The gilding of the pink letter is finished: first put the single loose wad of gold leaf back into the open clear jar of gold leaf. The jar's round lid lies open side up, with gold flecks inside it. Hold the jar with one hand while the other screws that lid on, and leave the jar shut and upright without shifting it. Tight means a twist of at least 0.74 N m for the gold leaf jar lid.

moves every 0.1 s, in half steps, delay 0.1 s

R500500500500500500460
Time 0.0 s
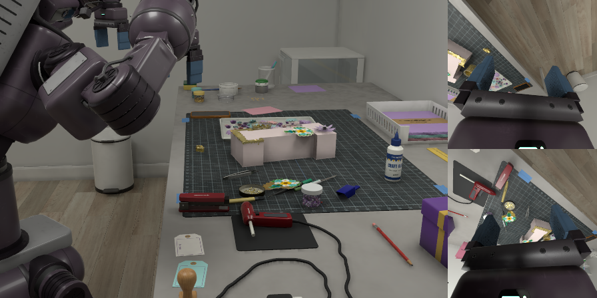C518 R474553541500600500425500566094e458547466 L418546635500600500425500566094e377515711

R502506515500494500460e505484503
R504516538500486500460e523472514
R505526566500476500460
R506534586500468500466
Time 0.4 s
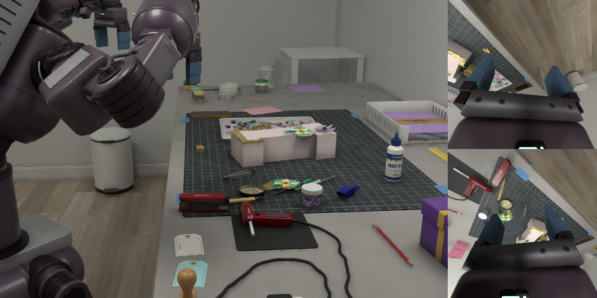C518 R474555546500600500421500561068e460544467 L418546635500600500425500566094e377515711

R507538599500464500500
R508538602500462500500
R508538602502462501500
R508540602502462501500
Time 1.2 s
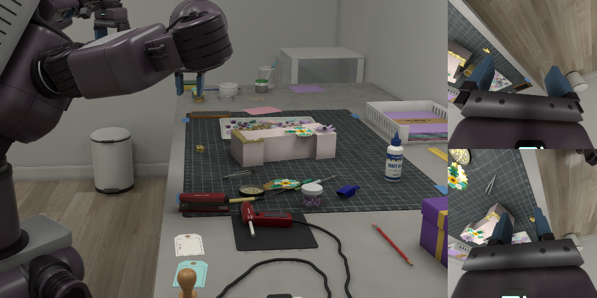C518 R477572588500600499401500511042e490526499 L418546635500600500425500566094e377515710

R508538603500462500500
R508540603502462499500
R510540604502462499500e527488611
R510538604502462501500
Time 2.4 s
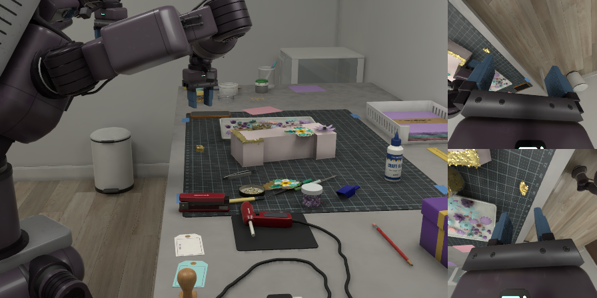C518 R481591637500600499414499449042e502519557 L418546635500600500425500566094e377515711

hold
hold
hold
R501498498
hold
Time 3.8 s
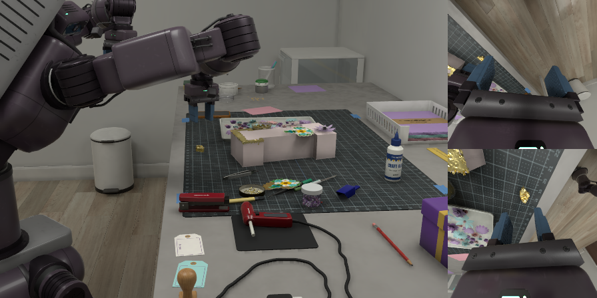C518 R482603637499600498414498449042e508533559 L422564640491599491425500566094e384536718

R500510500502500499500e516544494 L508544508e521562516
R500496500502500499500 L503514503498500501500
hold
hold
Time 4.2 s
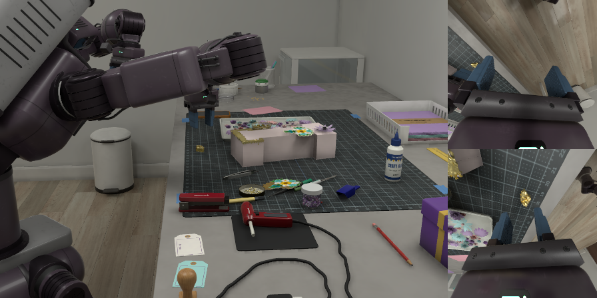C518 R482606637500600500414500449042e511541557 L424575642487598486425500566094e388550721

hold
hold
R498524499
R496548501
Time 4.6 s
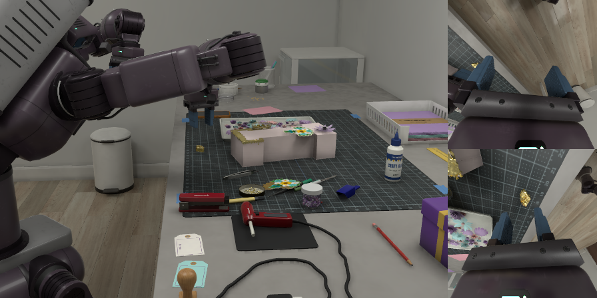C518 R481606637500600500414500449042e511541557 L424575642487598486425500566094e387550721

R498570501498500499500
R498572501
R496556501
R498542499e503520511
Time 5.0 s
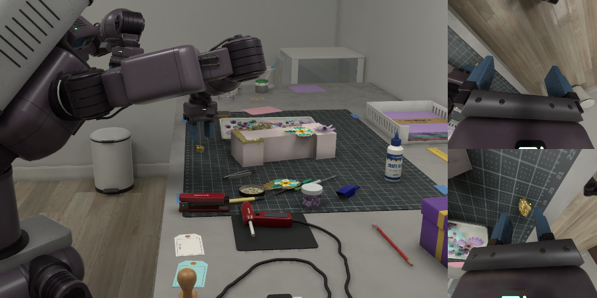C518 R481618637500600499414500449042e511544561 L424575641487598486425500566094e387550721

R500534500
R500532500500502500500
R500518500
hold
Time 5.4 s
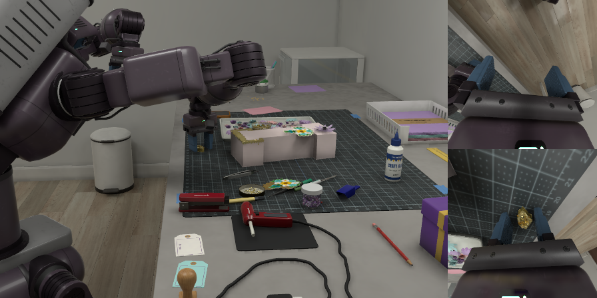C518 R480626637500600499414500449042e512547563 L424575641487598486425500566094e388550721

hold
R500502500498500499497
R500502500498500499496
hold
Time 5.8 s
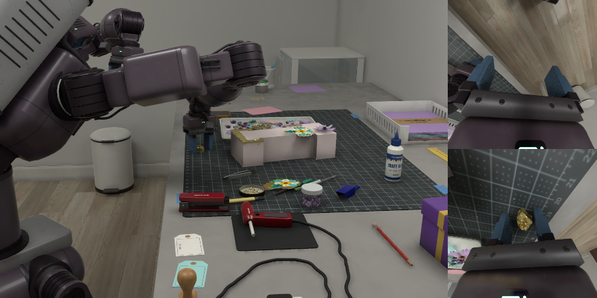C518 R480627637501600500414500450042e512547564 L424574641487598486425500566094e388550721

hold
R500502500500500500497
hold
R500502500500500500497
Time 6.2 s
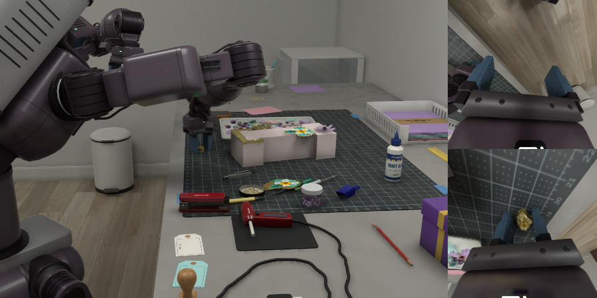C518 R480627637501600499414500450035e512547564 L424574641487598486425500566094e388550721

hold
R500502500500500500497
hold
R500502500500500500497
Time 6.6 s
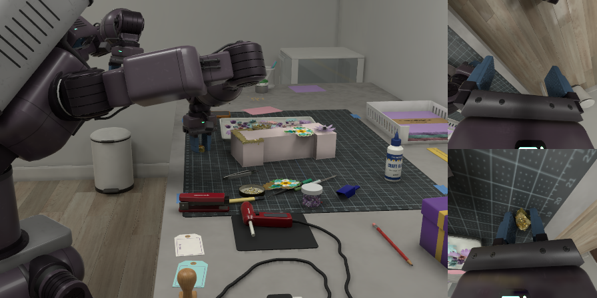C518 R480627637501600500414500450029e512547564 L424574641487598486425500566094e388550721

hold
R500502500500500500497
hold
hold
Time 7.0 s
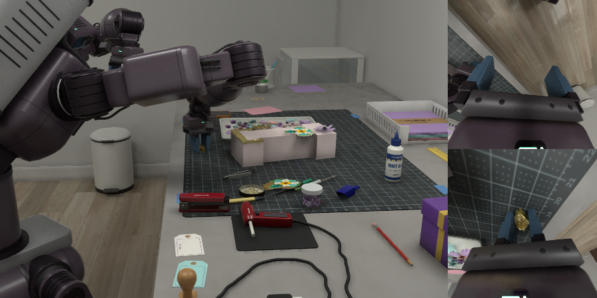C518 R480627637500600500414500450024e512547563 L424574641487598486425500566094e388550721

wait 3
R502484499
R504464499
R508442502
R514428504
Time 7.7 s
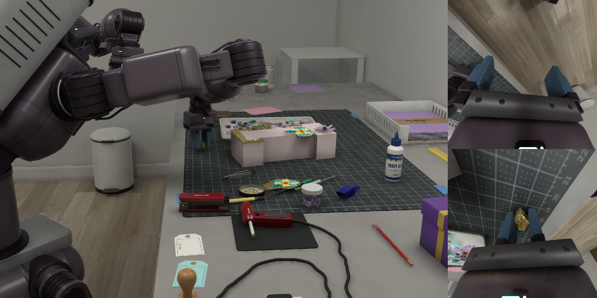C518 R481622637500600500414500450024e512546562 L424574641487598486425500566094e388550721

R523416506
R535412507e495482478
R553422512500506500500
R573442515499512502500
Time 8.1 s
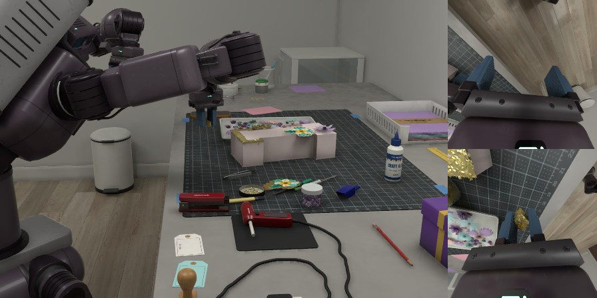C518 R487604638501600500413500450024e511541557 L423574641487598486425500566094e387550721

R588470519499516502500
R598490522500518500500
R600500522501520498500
R600502522501520498500
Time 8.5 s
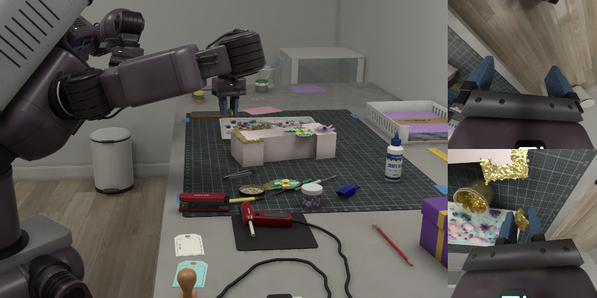C518 R505599642500600500408499461024e511540556 L424575641487598486425500566094e387550721

R598504520500518500500e502510523
R592504518500518500500e503514528
R574504516501514498500
R553500512501510498500
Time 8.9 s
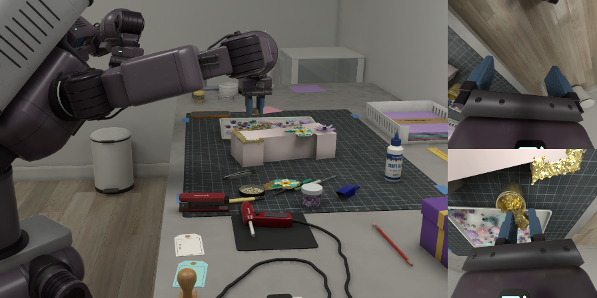C518 R525599646499600499404499474024e511542561 L424575641487598486425500566094e388550721

R527500507501506498500
hold
R502502501
hold
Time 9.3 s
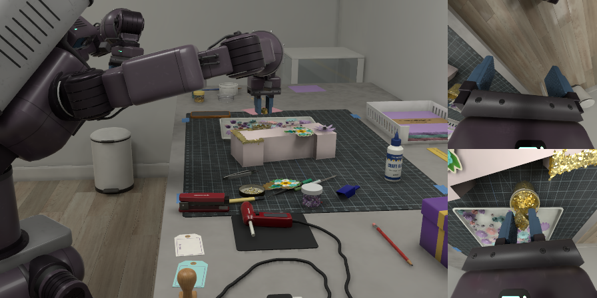C518 R530599647500600500403500477024e511542564 L424574641487598486425500566094e388550721

hold
hold
R499502502
hold
hold
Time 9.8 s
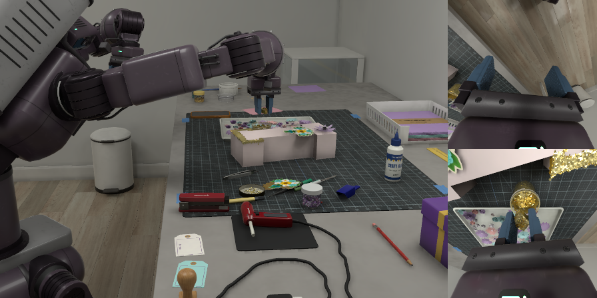C518 R530599648500600500403500477024e511542564 L424574641487598486425500566094e388550721

hold
R496516499
R492530498
R494536498498498499500
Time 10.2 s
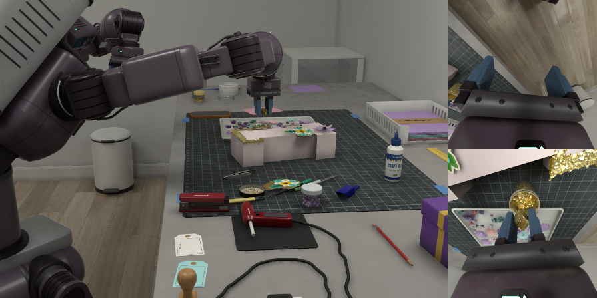C518 R530601647500600500403500477024e511542564 L423574641487598486425500566094e388550721

R496530499
R498526499
R498522499500500500511
R500514500
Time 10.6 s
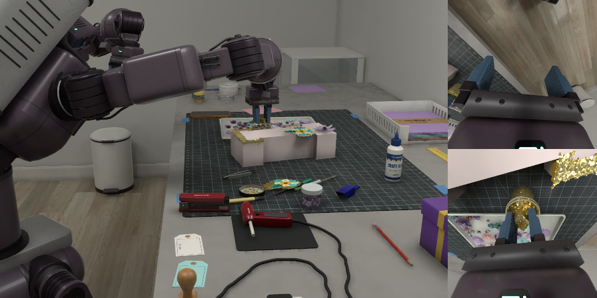C518 R529607647500600499403500476024e511544565 L424574641487598486425500566094e388550721

hold
hold
hold
hold
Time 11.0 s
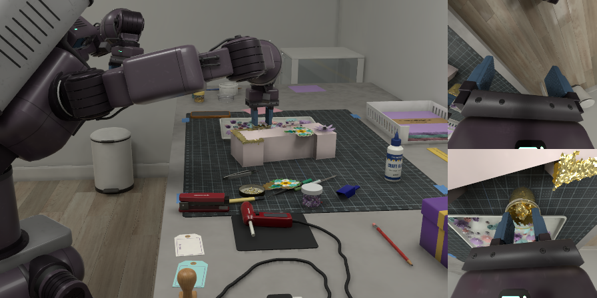C518 R529608647500600499403500476035e511544565 L424574641487598486425500566094e388550721

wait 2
R500474500502502501500
R499448496502506501540
R497432472502508501500
R494438445500510500500
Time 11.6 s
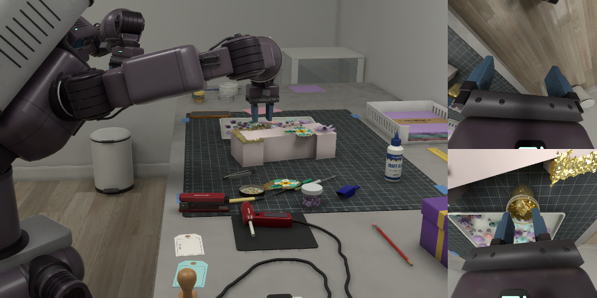C518 R529603647500600500402500478035e511543564 L424575641487598486425500566094e388550721

R492462415500512500500
R489488400500512500500
R488502389499512502500
R488504389499514502500
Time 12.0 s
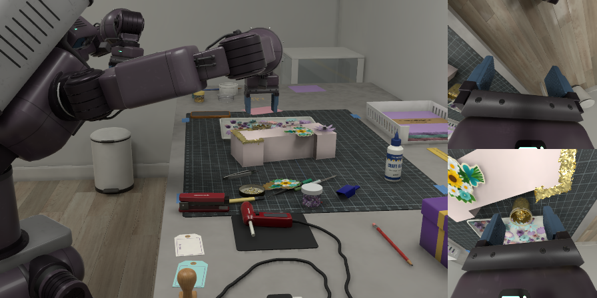C518 R527595631501600500401501486075e510540547 L423574641487598486425500566094e388550721

R488502389498514499500
R488502389498512499500
R488502389499512502500e462518395
R488504389499512502500e455516397
